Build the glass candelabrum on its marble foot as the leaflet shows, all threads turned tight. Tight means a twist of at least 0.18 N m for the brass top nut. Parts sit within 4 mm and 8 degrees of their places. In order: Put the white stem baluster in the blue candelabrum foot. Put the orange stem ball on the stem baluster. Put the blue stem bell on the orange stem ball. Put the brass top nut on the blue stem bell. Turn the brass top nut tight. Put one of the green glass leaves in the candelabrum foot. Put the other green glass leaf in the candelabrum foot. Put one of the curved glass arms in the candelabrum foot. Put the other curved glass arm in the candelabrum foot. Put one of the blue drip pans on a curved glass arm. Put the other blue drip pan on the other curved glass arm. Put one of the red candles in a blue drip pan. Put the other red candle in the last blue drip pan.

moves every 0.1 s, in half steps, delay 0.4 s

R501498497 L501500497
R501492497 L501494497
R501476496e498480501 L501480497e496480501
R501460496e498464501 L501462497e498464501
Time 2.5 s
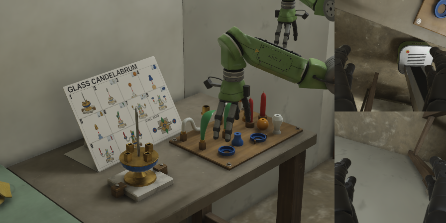C524 R622682827500600500450500413126t518426647i518574647m482574647r482426647e657630759 L542682618500600500550500587126t518574647i518426647m482426647r482574647e616640607

R502450495e498454501 L501452497e498456501
R504456494e500456500 L503458497e498458501
R503466497e500460500 L501468497e498468501
Re498476501
hold
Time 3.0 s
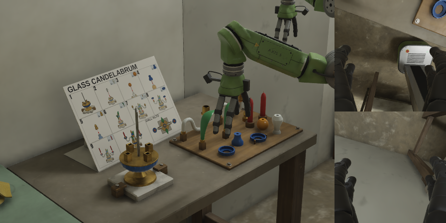C524 R622677827500600500450500413126t518426647i518574647m482574647r482426647e657626759 L542677618500600500550500587126t518574647i518426647m482426647r482574647e616636607

hold
hold
hold
B501501499
B505507492
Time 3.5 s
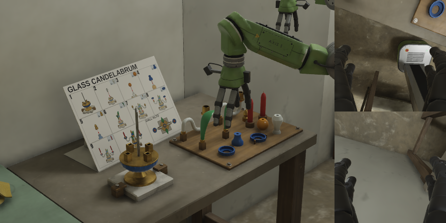C524 R623672827500600500450500413126t518426647i518574647m482574647r482426647e657619759 L542672618500600500550500587126t518574647i518426647m482426647r482574647e616630608

B512518481
B520531468
B527541457
B533547450
B535550447
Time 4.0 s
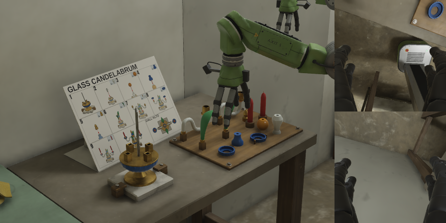C524 R624672827500600500449500414126t518426647i518574647m482574647r482426647e657619758 L541671620500600500551501586126t518574647i518426647m482426647r482574647e614630608

B535550447
B532546451
B527538459
B519528469
B511516482
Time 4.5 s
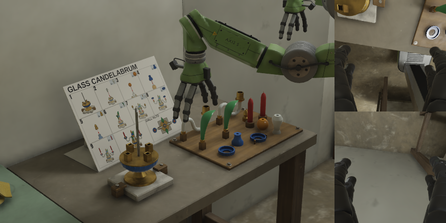C524 R630671823501600500435500424126t518426647i518574647m482574647r482426647e653619751 L513672632500600500565500576126t518574647i518426647m482426647r482574647e587630609

hold
hold
hold
hold
hold
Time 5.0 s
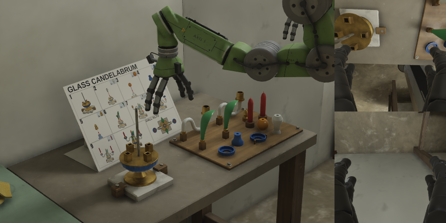C524 R634672821500600500427500432126t518426647i518574647m482574647r482426647e649619746 L496672645500600500573500568126t518574647i518426647m482426647r482574647e565630613

hold
hold
hold
hold
hold
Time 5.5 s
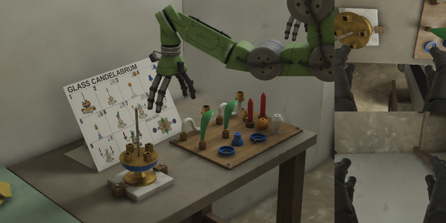C524 R636672821500600500427500432126t518426647i518574647m482574647r482426647e649619746 L498671645500600500573500568126t518574647i518426647m482426647r482574647e565630613

R507508489 L514498510501508502500t500498500i500502500m500502500r500498500
R509518478 L525498523499516503500t500492500i500508500m500508500r500492500e513512506
R517526456500502500500 L544496540498528505500t500488500i500512500m500512500r500488500
R523524437500504500500 L561494555496538506500t500489500i500511500m500511500r500489500
R528526416 L584494570494550506500t500492500i500511500m500511500r500489500
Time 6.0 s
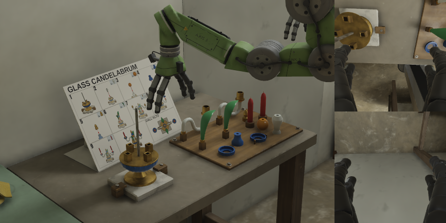C524 R636672821500600500427500432126t518426647i518574647m482574647r482426647e649619746 L498671645500600500573500568126t518574647i518426647m482426647r482574647e565630613

R528522410500502500500 L595494577494556506500t500495500i500511500m500511500r500489500
R521516425 L579496562496546506500t500496500i500511500m500511500r500489500e525518510
R512510449497502499500 L554498540497532503500t500494500i500511500m500511500r500489500
R508506461 L538500529496524501500t500493500i500511500m500511500r500489500
R506506462 L534504526496522501500t500492500i500511500m500511500r500489500
